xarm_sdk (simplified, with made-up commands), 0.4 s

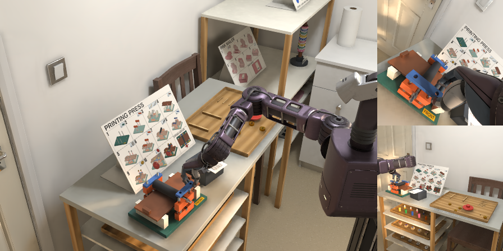R 533 -174 140, 2 5 -100, 84 -55 -1, 15, tips 13 24 104, 20 52 105, 6 52 105, -9 36 47, -18 35 43. Base. Camera 475 992 1153, 5 -83 -55, -100 -6 0
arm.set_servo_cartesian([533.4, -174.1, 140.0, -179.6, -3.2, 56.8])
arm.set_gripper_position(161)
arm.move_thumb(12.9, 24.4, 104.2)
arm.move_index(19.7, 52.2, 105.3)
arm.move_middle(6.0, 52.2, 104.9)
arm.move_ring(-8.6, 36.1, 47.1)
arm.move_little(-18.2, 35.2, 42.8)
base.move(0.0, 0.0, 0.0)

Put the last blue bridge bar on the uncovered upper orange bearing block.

arm.set_servo_cartesian([535.8, -172.5, 134.3, -179.6, -3.3, 56.3])
arm.set_gripper_position(3)
arm.move_thumb(14.4, 39.3, 99.8)
arm.move_index(19.2, 44.2, 102.3)
arm.move_middle(4.6, 46.3, 102.2)
arm.move_ring(-8.9, 35.5, 46.9)
arm.move_little(-17.9, 35.2, 42.8)
base.move(0.1, -0.2, 0.0)
